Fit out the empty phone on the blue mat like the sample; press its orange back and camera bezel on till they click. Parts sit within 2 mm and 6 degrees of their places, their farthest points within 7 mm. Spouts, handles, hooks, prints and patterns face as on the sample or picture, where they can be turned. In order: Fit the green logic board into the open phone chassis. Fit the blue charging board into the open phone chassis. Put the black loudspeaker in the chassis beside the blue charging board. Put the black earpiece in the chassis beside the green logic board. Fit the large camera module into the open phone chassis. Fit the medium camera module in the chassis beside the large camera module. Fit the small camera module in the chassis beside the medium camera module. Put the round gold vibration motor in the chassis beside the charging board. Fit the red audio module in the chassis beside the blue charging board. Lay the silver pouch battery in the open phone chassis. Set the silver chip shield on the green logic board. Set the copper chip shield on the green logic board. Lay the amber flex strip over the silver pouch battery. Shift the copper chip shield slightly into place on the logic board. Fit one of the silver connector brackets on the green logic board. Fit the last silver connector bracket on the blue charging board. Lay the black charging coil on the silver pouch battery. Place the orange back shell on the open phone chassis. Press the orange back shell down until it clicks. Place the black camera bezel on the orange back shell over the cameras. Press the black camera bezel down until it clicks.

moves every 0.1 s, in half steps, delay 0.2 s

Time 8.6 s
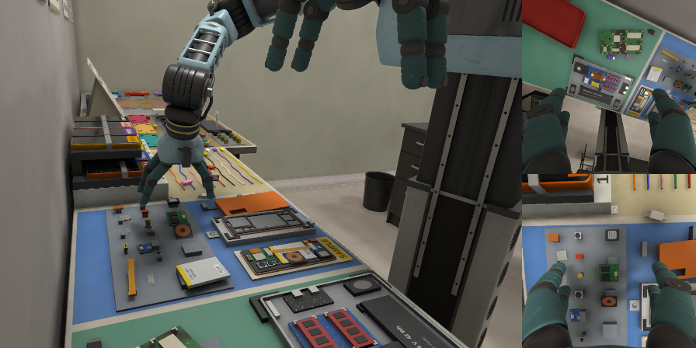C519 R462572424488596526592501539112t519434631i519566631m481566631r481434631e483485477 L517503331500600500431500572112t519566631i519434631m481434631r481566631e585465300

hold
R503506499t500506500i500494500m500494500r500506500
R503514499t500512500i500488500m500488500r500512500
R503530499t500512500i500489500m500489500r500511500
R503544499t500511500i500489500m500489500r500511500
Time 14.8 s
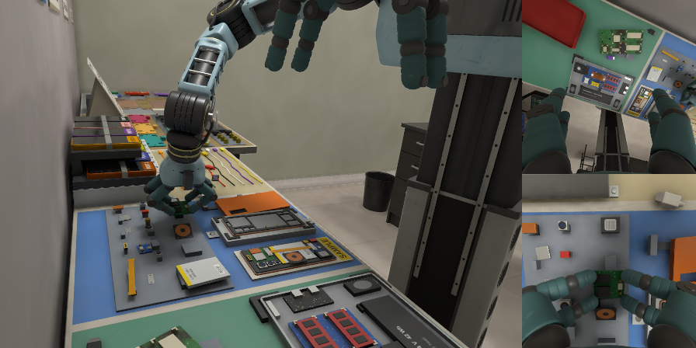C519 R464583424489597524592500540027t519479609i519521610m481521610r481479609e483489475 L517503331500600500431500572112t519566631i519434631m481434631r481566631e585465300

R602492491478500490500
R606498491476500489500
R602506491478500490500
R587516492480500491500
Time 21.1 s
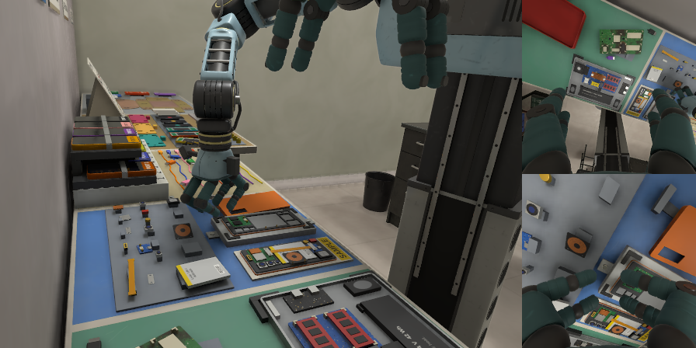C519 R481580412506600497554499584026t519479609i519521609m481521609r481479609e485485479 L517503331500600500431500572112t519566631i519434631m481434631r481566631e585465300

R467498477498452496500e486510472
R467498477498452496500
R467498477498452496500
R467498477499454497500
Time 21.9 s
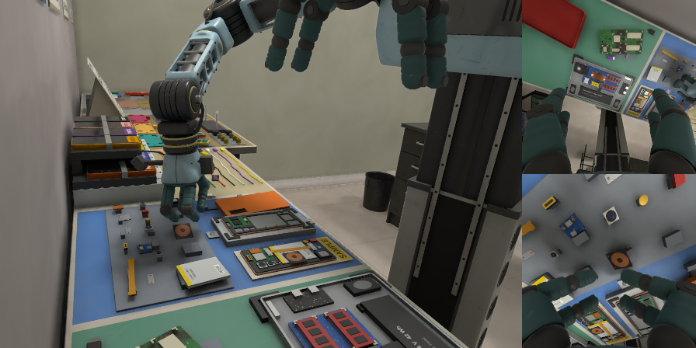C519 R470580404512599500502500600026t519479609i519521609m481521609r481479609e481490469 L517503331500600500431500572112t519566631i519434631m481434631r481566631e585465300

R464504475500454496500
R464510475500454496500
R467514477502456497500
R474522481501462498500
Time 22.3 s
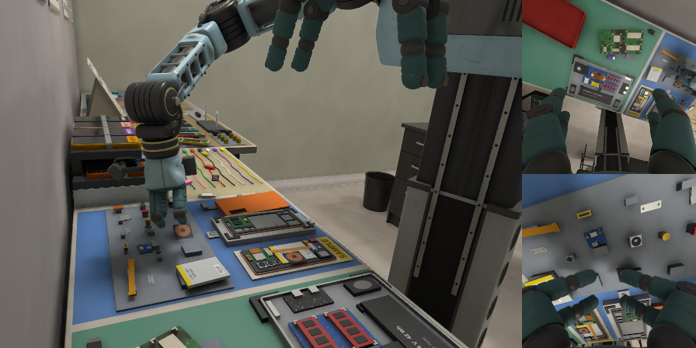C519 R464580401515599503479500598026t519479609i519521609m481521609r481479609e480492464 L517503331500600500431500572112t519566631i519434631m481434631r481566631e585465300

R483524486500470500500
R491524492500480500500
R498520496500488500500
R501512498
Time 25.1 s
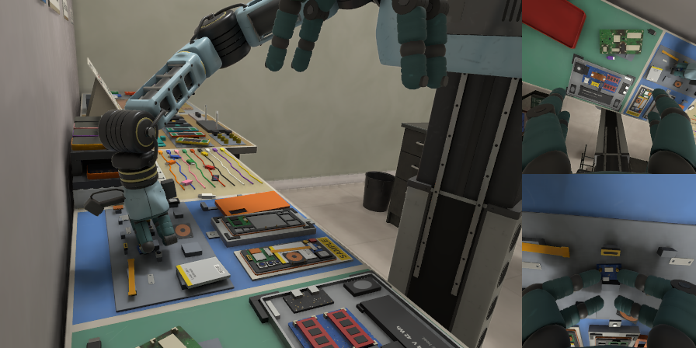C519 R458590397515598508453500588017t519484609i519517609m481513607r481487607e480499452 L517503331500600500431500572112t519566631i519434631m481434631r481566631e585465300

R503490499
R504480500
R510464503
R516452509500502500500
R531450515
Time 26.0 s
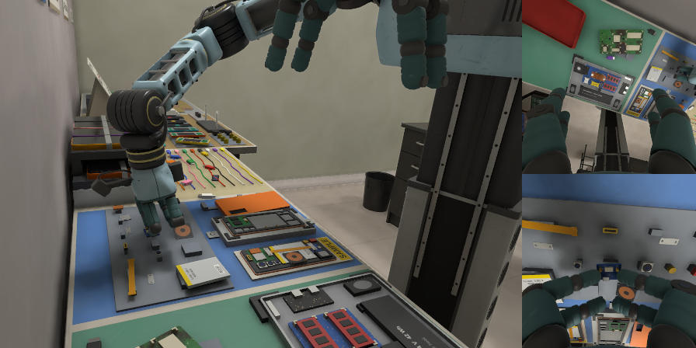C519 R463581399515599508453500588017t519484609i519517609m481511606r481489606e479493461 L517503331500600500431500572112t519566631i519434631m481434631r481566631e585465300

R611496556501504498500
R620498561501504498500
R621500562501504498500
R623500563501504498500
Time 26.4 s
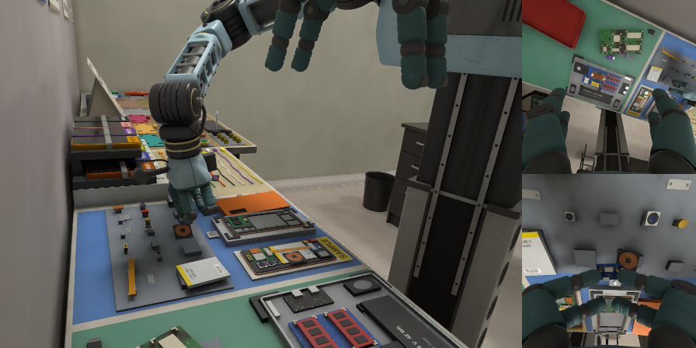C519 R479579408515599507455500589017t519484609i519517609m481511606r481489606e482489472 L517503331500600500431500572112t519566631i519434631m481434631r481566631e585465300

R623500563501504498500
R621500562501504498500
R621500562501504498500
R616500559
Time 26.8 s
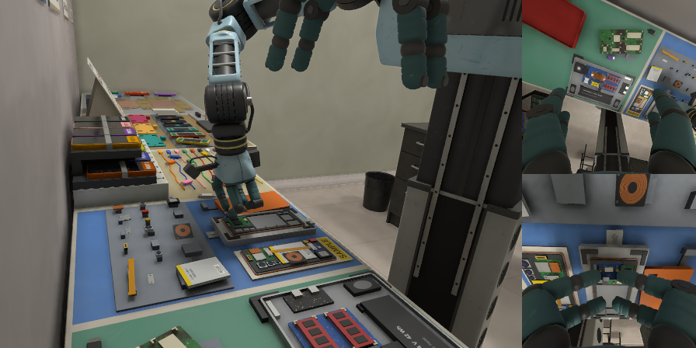C519 R499580418515599507457500590017t519484609i519517609m481511606r481489606e485485480 L517503331500600500431500572112t519566631i519434631m481434631r481566631e585465300

R607504554
R590514544500502500500
R568522534
R544526520
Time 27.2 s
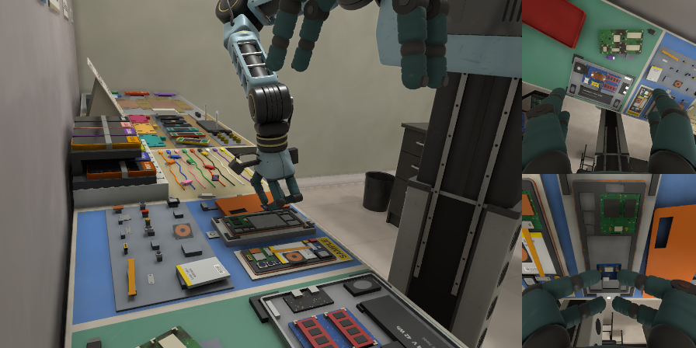C519 R517580428515599507458500591017t519484609i519517609m481511606r481489606e488484484 L517503331500600500431500572112t519566631i519434631m481434631r481566631e585465300

R524524511501502498500
R510518503
hold
hold
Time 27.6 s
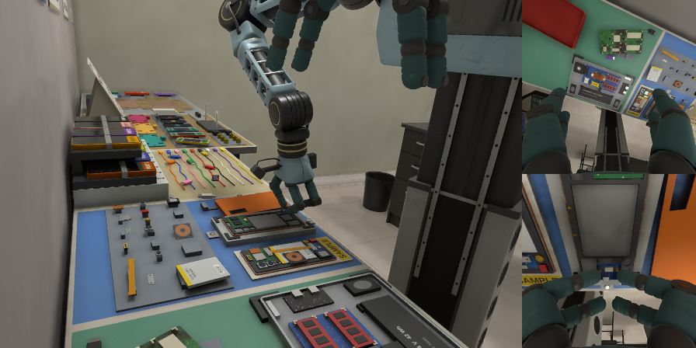C519 R524584432516599507459500591017t519484609i519517609m481511606r481489606e489486484 L517503331500600500431500572112t519566631i519434631m481434631r481566631e585465300

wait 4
R501500498
R501502498
R501504498
R502506501
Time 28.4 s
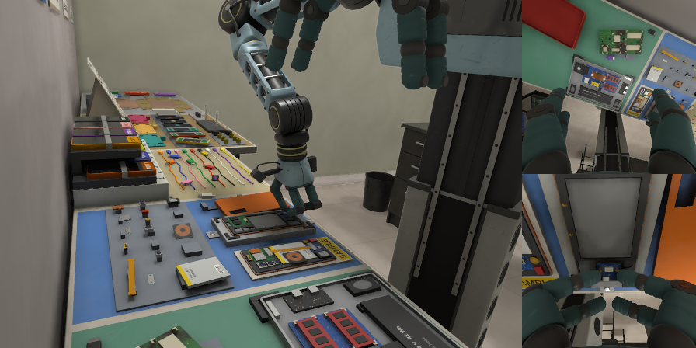C519 R524585432516598507460500592017t519484609i519517609m481511606r481489606e489487484 L517503331500600500431500572112t519566631i519434631m481434631r481566631e585465300

R502506501
R502506501
R501504498
hold
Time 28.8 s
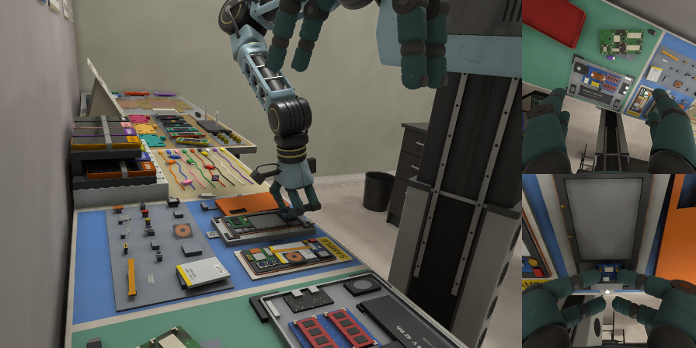C519 R524586432516598507460500592017t519484609i519517609m481511606r481489606e489487484 L517503331500600500431500572112t519566631i519434631m481434631r481566631e585465300

R503500499
R504498505
R502500504
R502500501
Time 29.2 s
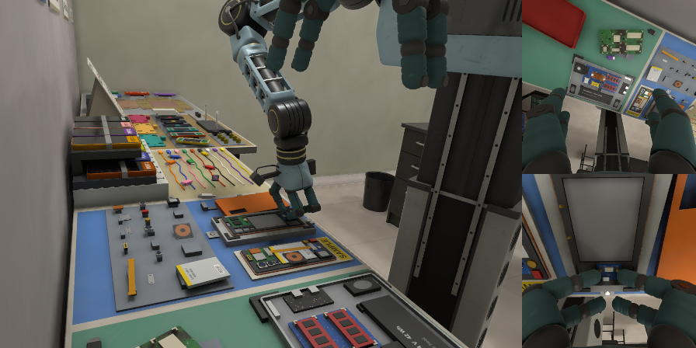C519 R524587432516598507460500592017t519484609i519517609m481511606r481489606e489488483 L517503331500600500431500572112t519566631i519434631m481434631r481566631e585465300

hold
hold
hold
R503498499498500499500
Rt500504499i500493496
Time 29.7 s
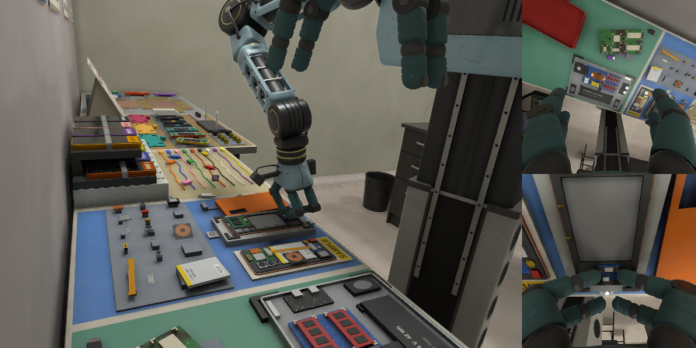C519 R524587432516598507460500592017t519484609i519517609m481511606r481489606e489488483 L517503331500600500431500572112t519566631i519434631m481434631r481566631e585465300

Rt500502499i500496498
Rt500500499i500501500
Rt500498500i500502500m500502500r500498500
Rt500497500i500503500m500503500r500497500
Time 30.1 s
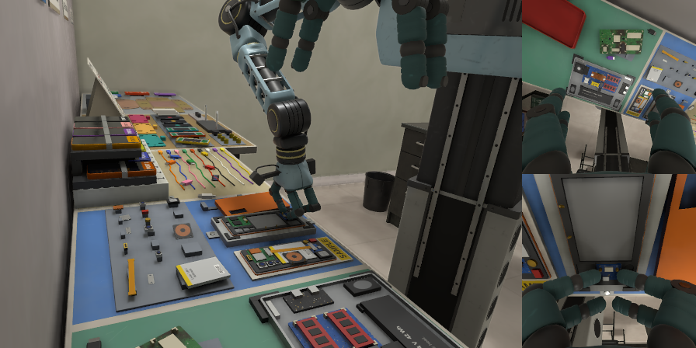C519 R524587432516598507460501592017t519484609i519517609m481511606r481489606e489487484 L517503331500600500431500572112t519566631i519434631m481434631r481566631e585465300

Rt500498500i500502500m500505501r500495501
hold
R503496499m500503501r500497501
R503488499
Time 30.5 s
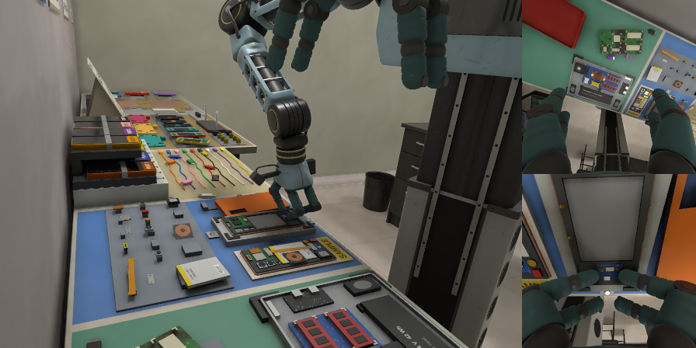C519 R524587432516598507460501592022t519481609i519519609m481515607r481485607e489487484 L517503331500600500431500572112t519566631i519434631m481434631r481566631e585465300

R497476501501504503500m500502501
R488466505500512504500m500502501r500498501
R473464508498522508500m500502501
R454470513496532511500m500502501r500498501
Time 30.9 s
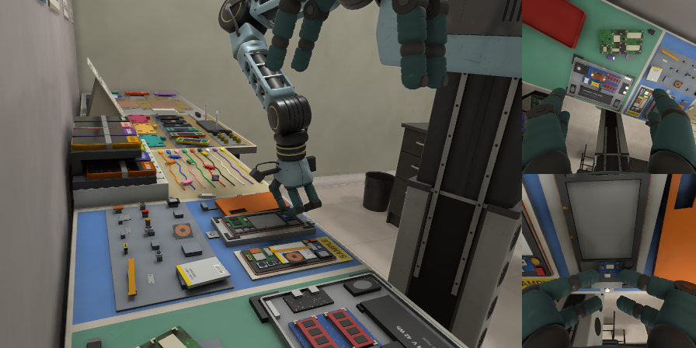C519 R523584432516599506462500592022t519481609i519519609m481517608r481483607e489485485 L517503331500600500431500572112t519566631i519434631m481434631r481566631e585465300

R441480515497538514500m500501501r500499501
R433490517497542514500m500501501r500499501
R431494516498544515500
R433498517498544515500
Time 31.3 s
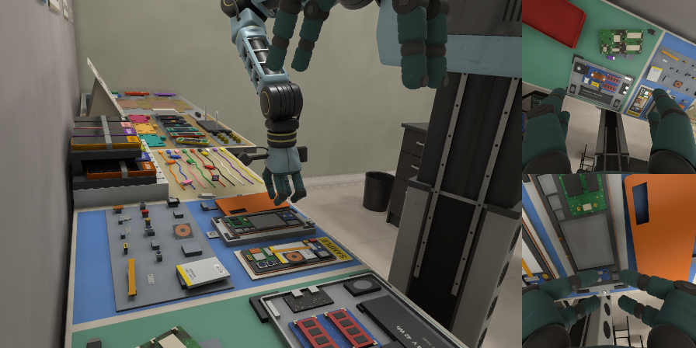C519 R514580434510600502481500598022t519481609i519519609m481519609r481481608e489476488 L517503331500600500431500572112t519566631i519434631m481434631r481566631e585465300

R436498516499546518500
R436498516501546519500
R438498516502546517500
R439498514505544516500
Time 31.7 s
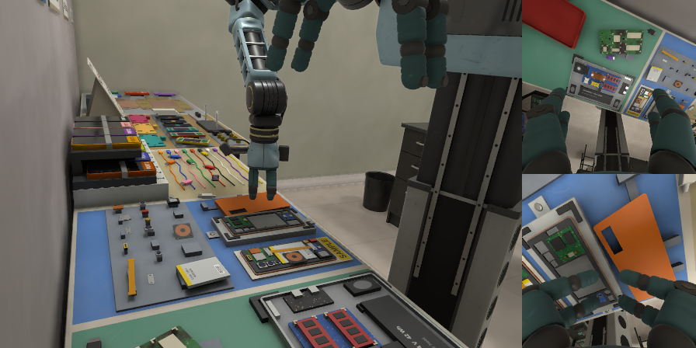C519 R504580436502600500504500600022t519481609i519519609m481519609r481481609e490472490 L517503331500600500431500572112t519566631i519434631m481434631r481566631e585465300

R442500513505544516500
R440498512505544516500
R439498514505546516500
R440498512507546516500
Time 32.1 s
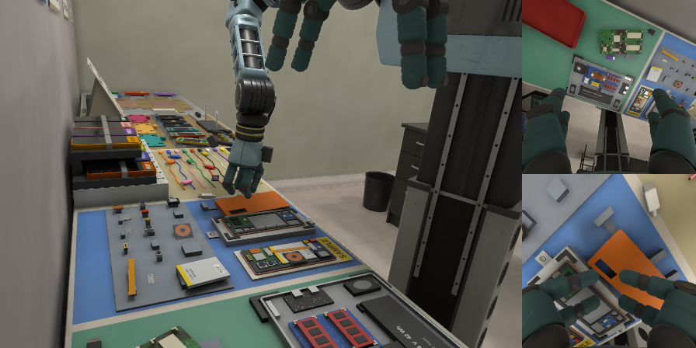C519 R491580439492600503532500595022t519481609i519519609m481519609r481481609e490470490 L517503331500600500431500572112t519566631i519434631m481434631r481566631e585465300

R439500514507546516500
R440500512510544515500
R438498513510544515500
R438498513511544513500
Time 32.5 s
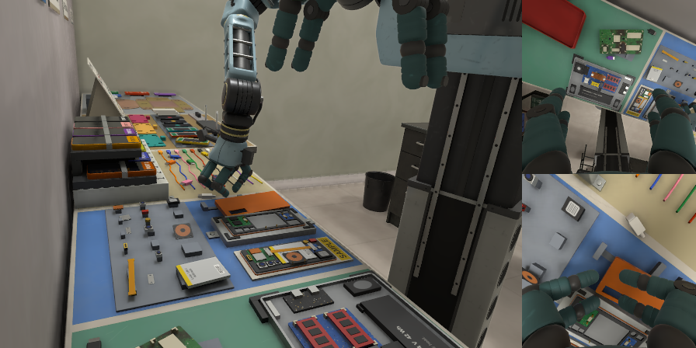C519 R481580441485598510556500583022t519481609i519519609m481519609r481481609e490471489 L517503331500600500431500572112t519566631i519434631m481434631r481566631e585465300

R435498514512544511500
R432498514512546511500
R429498515512544511500
R428500514513542510500
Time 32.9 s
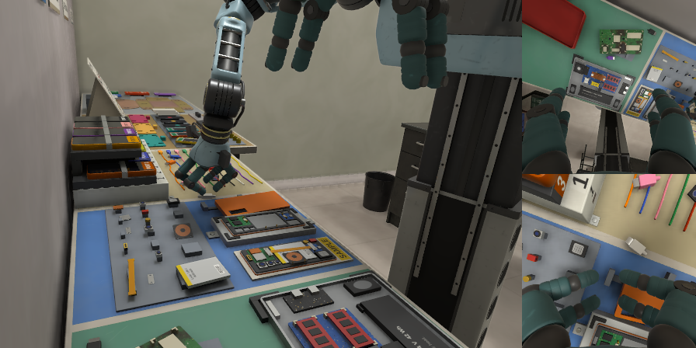C519 R469580443483596520575500566022t519481609i519519609m481519609r481481609e488474487 L517503331500600500431500572112t519566631i519434631m481434631r481566631e585465300

R433502513513538510500
R440502512512532507500
R457506510509524505500e486520476
R474510506505514503500
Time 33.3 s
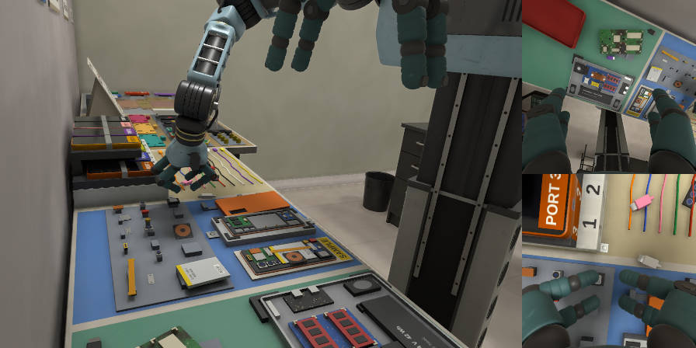C519 R458580446484594531588500547022t519481609i519519609m481519609r481481609e486479484 L516503331500600500431500572112t519566631i519434631m481434631r481566631e585465300

R489512503
hold
hold
hold
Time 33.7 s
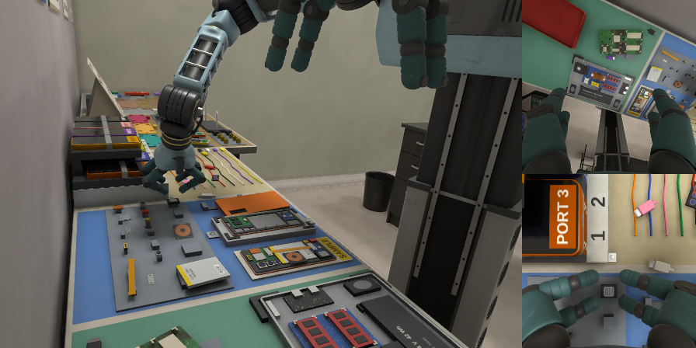C519 R454582446485593534591500541022t519481609i519519609m481519609r481481609e485481482 L517503331500600500431500572112t519566631i519434631m481434631r481566631e585466300

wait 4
R503504499500502500500
R503510499
R501516498
R500518500
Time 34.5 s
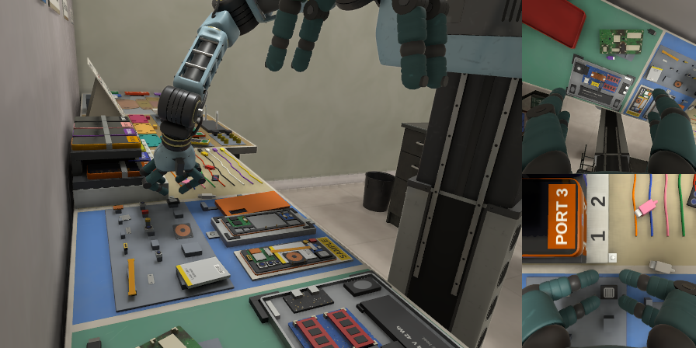C519 R454582446485593534591500541022t519481609i519519609m481519609r481481609e485481481 L517503331500600500431500572112t519566631i519434631m481434631r481566631e585466300

R502514501
R502510501
hold
R503502499
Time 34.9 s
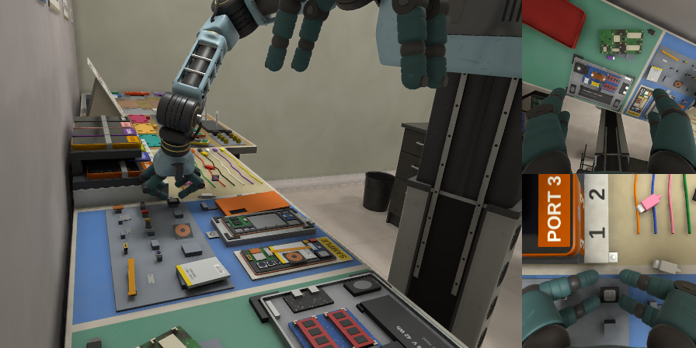C519 R454585446485593534591500540022t519481609i519519609m481519609r481481609e485483480 L516503331500600500431500572112t519566631i519434631m481434631r481566631e585466300

hold
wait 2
Rt500505500i500495500m500495500r500505500
hold
Ri500495500m500495500r500505500
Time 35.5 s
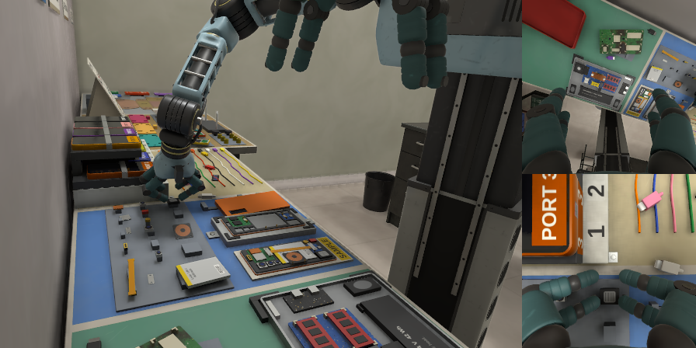C519 R454586446485593534591500540022t519481609i519519609m481519609r481481609e485484480 L517503331500600500431500572112t519566631i519434631m481434631r481566631e585466300

Rt500501500i500499500m500499500r500501500
Rt500501499i500497498m500496498r500504498
Rt500502498i500496497m500494496r500506496
hold
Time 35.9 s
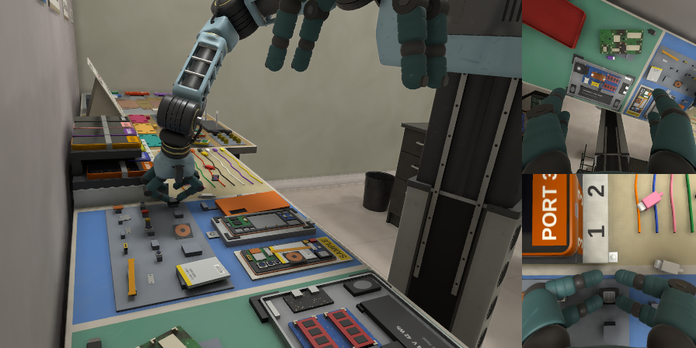C519 R454586446485593534591500540012t519486609i519514609m481516609r481484609e485484480 L517503331500600500431500572112t519566631i519434631m481434631r481566631e585466300

hold
hold
R502490501
R504482500
R514470496
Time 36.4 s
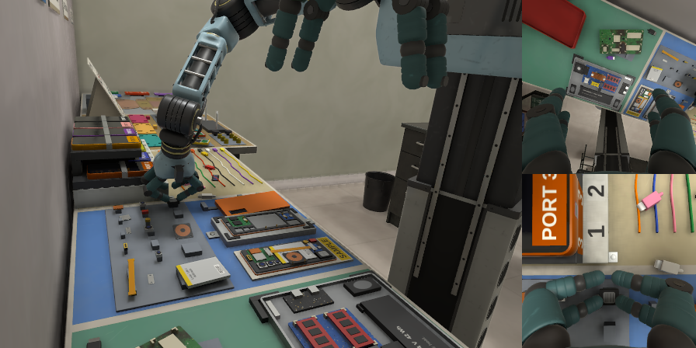C519 R454586446485593534591500540007t519488607i519510606m481516609r481485609e485484480 L517503331500600500431500572112t519566631i519434631m481434631r481566631e585466300

R527466492
R552468486
R576478479
R601488472
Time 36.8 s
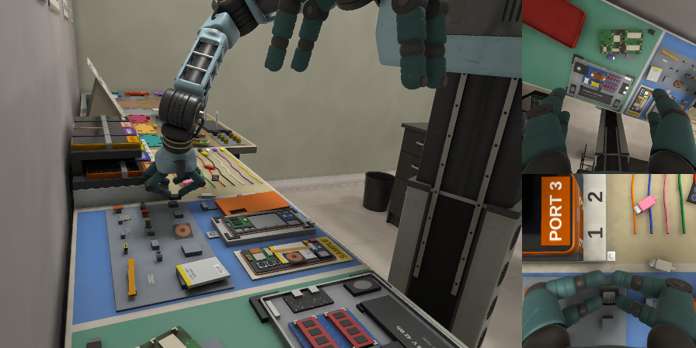C519 R455582446485593534591500541007t519488607i519510606m481516609r481485609e485481481 L516503331500600500431500572112t519566631i519434631m481434631r481566631e585466300

R615494466
R624498464500500500500
R626498463
R628500464
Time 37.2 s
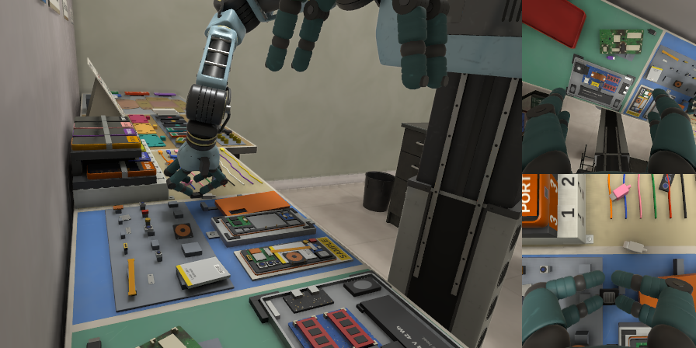C519 R472580441485593534591500541007t519488607i519510606m481516609r481485609e486482482 L517503331500600500431500572112t519566631i519434631m481434631r481566631e585466300

R628500464
R626500463
R625498462
R621500465
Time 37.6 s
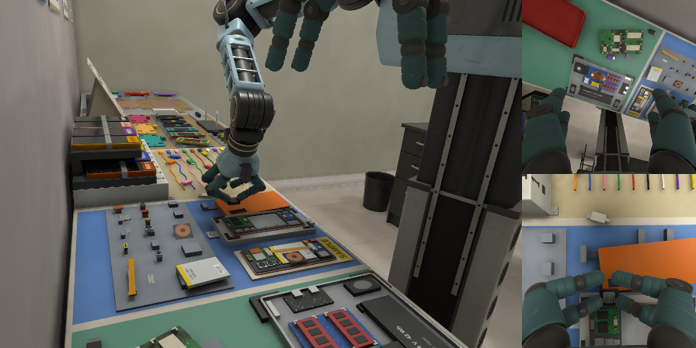C519 R493580435484593534591501541007t519488607i519510606m481516609r481485609e486489479 L517503331500600500431500572112t519566631i519434631m481434631r481566631e585466300

R613502467
R595506473
R576510479
R549516486
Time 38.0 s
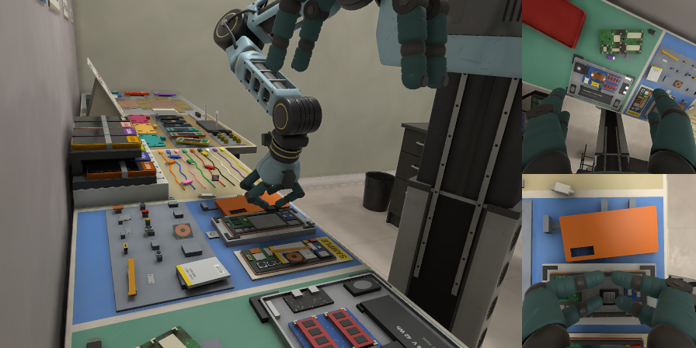C519 R512580430484593534591501541007t519488607i519510606m481516609r481485609e488501473 L517503331500600500431500572112t519566631i519434631m481434631r481566631e585466300

R525518493
R510514499
hold
hold
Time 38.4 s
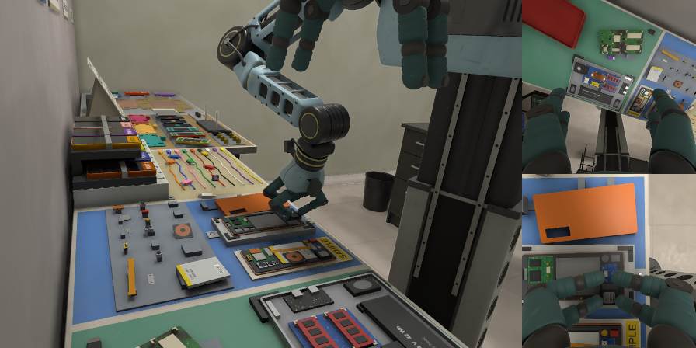C519 R520582428484593534591500541007t519488607i519510606m481516609r481485609e490505470 L517503331500600500431500572112t519566631i519434631m481434631r481566631e585466300

hold
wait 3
R501500503500498500500
R502502505
R501504507
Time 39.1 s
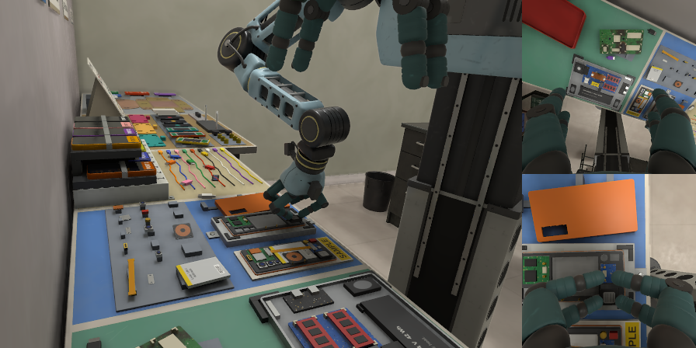C519 R520583428485593534591500541007t519488607i519510606m481516609r481485609e490506470 L517503331500600500431500572112t519566631i519434631m481434631r481566631e585466300

R502504505502498501500
R501504503
R502504501
R502506501500498500500
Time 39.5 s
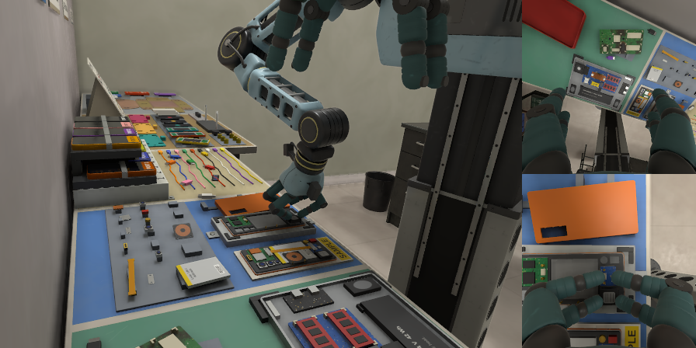C519 R520584429484593534591500542007t519488607i519510606m481516609r481485609e490506470 L517503331500600500431500572112t519566631i519434631m481434631r481566631e585466300

R502506501
R501504498
hold
R502500501
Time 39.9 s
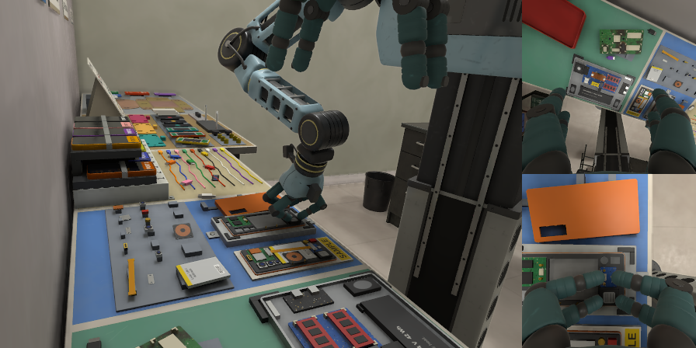C519 R520585429484593534590500543007t519488607i519510606m481516609r481485609e491506470 L517503331500600500431500572112t519566631i519434631m481434631r481566631e585466300

R504500505
hold
R503500502
R501498498
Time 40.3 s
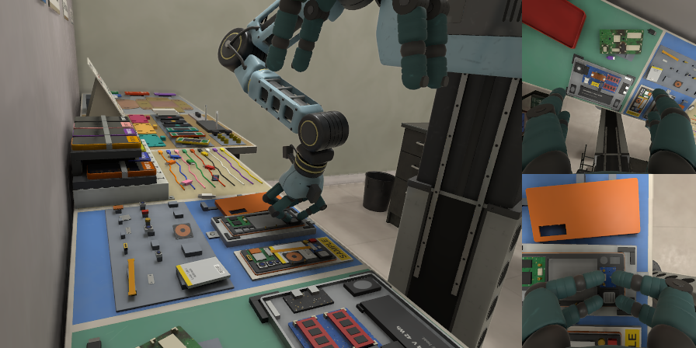C519 R520585429484593534590500543007t519488607i519510606m481516609r481485609e491506470 L517503330500600500431500572112t519566631i519434631m481434631r481566631e585466300

hold
hold
hold
hold
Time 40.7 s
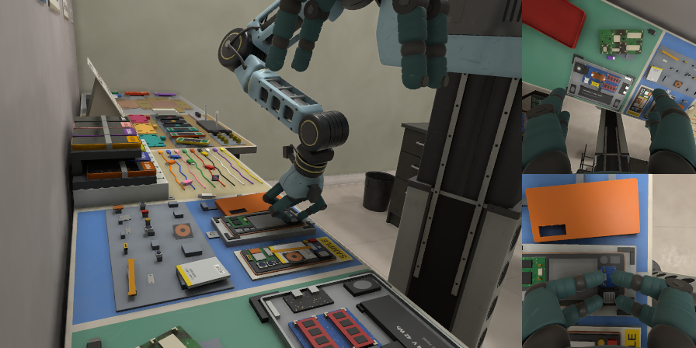C519 R520585429484593534590500543007t519488607i519510606m481516609r481485609e491506470 L517503331500600500431500572112t519566631i519434631m481434631r481566631e585466300

Rt500498501i500503501m500497497r500503497
Rt500494502i500507502m500502499r500498499
Rt500491502i500510503m500505500r500495500
Rm500506500r500494500
Rr500496501
Rm500502500
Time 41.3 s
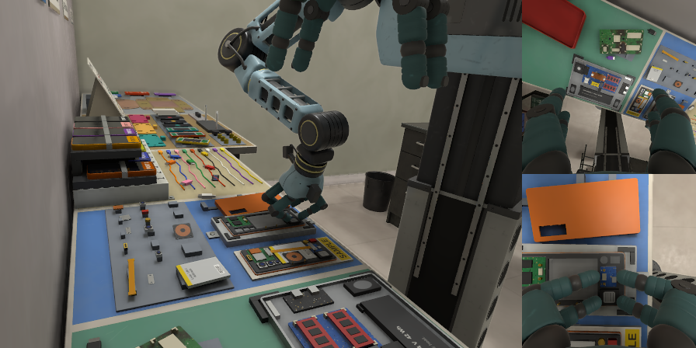C519 R520585429484593534590500543023t519480609i519519609m481519609r481481609e491506470 L517503331500600500431500572112t519566631i519434631m481434631r481566631e585466300

hold
Ri500501500
R502492501
R502486501
R502486501
hold
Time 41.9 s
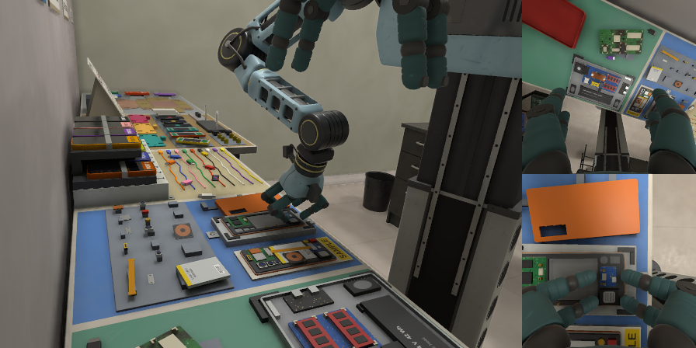C519 R520584429484593534590500543026t519479609i519521609m481521609r481479609e491506470 L517503331500600500431500572112t519566631i519434631m481434631r481566631e585466300

R503496499
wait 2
R501492498t500505500i500495500m500495500r500505500
R497486498498496499500e490488497
R484482491497490498500t500505500i500495500m500495500
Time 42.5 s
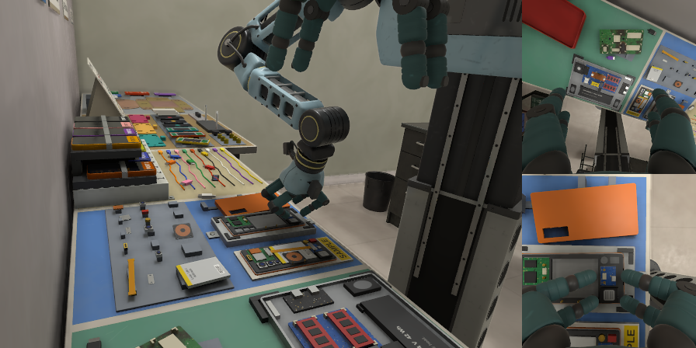C519 R520583429484593534590500543026t519479609i519521609m481521609r481479609e490505470 L517503331500600500431500572112t519566631i519434631m481434631r481566631e585466300

R469484485495482497500t500501499i500498499m500498499r500503498
R452486475491472495500t500500501i500499500m500500501r500501500
R441490471490466494500t500500501m500499500
R434494467488460493500
